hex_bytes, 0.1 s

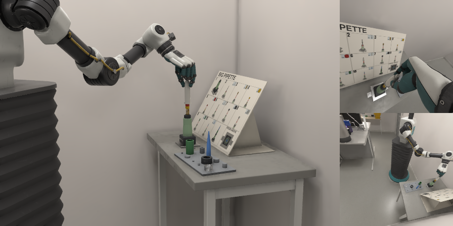R 63 223 1682, 11 99 13, 88 -4 -47, 6, tips 16 32 124, 15 61 125, 6 45 62, -10 43 56, -22 41 51. Base. Camera 468, 0 20 98, 100 1 0

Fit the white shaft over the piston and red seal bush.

7F37FD84B800800800FFF800800800800800800800800800800800800800800800800800800
